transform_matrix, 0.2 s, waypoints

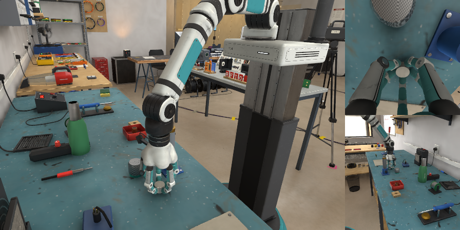R 656 246 20, 0 0 -100, -77 64 0, 28, tips 0 -20 147, 19 -6 147, 13 19 147, -14 19 147, -21 -7 147. Camera 878 736 468, -44 -82 -37, -89 46 2
matrix: -0.643 -0.766 0.001 0.656 -0.766 0.643 -0.001 0.246 0.000 -0.002 -1.000 0.020; gripper: 0.028; thumb: 0.000 -0.020 0.147; index: 0.019 -0.006 0.147; middle: 0.013 0.019 0.147; ring: -0.014 0.019 0.147; little: -0.021 -0.007 0.147

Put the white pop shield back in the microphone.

matrix: -0.643 -0.766 0.002 0.657 -0.766 0.643 0.001 0.245 -0.002 -0.001 -1.000 0.049; gripper: 0.012; thumb: 0.000 -0.010 0.142; index: 0.007 -0.002 0.141; middle: 0.005 0.008 0.140; ring: -0.005 0.008 0.140; little: -0.010 -0.003 0.141
